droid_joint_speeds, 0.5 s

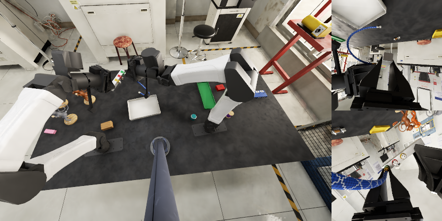R joints 52 2 120 -21 89 15, 353 105 202, 58 79 -19, -75 61 26, 11. L joints 18 -36 126 41 77 -17, 304 192 188, 63 -45 -64, 63 77 8, 21. Camera -98 -11 625, 45 -8 -89, -18 -98 0

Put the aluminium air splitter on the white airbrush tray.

[-0.39, 0.31, 0.25, -0.89, -0.84, 1.88, 0.99, 0.00, 0.00, 0.00, 0.00, -0.01, 0.00, 0.85]
